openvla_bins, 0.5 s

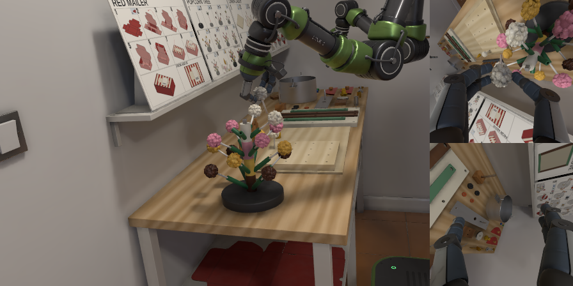R 506 -437 1916, -38 33 87, -37 -91 19, 126, tips 0 -75 146, 12 74 147, -12 74 147. L 119 -134 1074, 18 52 83, -67 69 -29, 31, tips 0 26 145, 12 -23 147, -12 -23 146. Base. Camera 507, -12 -95 -29

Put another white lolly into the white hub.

128 128 127 128 128 128 255 128 128 128 128 128 128 128 128 128 75 170 78 164 127 110 33 128 125 127 128 130 127 128 130 128 128 128 128
